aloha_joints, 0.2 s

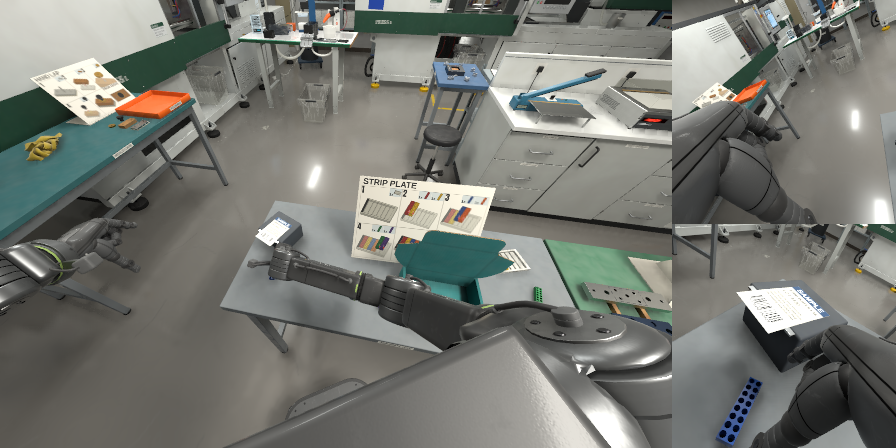R joints 32 6 -59 75 -5 -64 90, 551 36 70, 13 31 -94, 93 -37 0, 60, tips 13 -10 103, 13 89 104, 6 36 62, -8 34 55, -18 33 50. L joints 114 83 -122 131 40 -44 78, 497 276 355, 29 -22 -93, -96 -7 -29, 59, tips 13 10 103, 13 -86 105, 5 -36 62, -9 -34 56, -18 -33 50. Torso joints 909. Base. Head -19 50. Camera 126 -23 725, 60 -21 -77, -33 -95 0
[1.997, 1.443, -2.131, 2.285, 0.699, -0.772, 1.360, 0.73, 0.013, 0.010, 0.103, 0.013, -0.086, 0.105, 0.005, -0.036, 0.062, -0.009, -0.034, 0.056, -0.018, -0.033, 0.050, 0.551, 0.104, -1.023, 1.314, -0.090, -1.115, 1.571, 0.75, 0.013, -0.010, 0.103, 0.013, 0.089, 0.104, 0.006, 0.036, 0.062, -0.008, 0.034, 0.055, -0.018, 0.033, 0.050, 0.909, 0.000, 0.000, 0.000, -0.332, 0.874]

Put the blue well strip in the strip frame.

[1.997, 1.443, -2.131, 2.284, 0.699, -0.771, 1.360, 0.73, 0.013, 0.010, 0.104, 0.013, -0.089, 0.104, 0.005, -0.037, 0.061, -0.009, -0.034, 0.055, -0.018, -0.033, 0.050, 0.568, 0.035, -1.040, 1.121, -0.109, -0.973, 1.575, 0.74, 0.013, -0.010, 0.103, 0.013, 0.089, 0.104, 0.006, 0.036, 0.062, -0.008, 0.034, 0.054, -0.017, 0.033, 0.051, 0.909, 0.000, 0.000, 0.000, -0.331, 0.874]
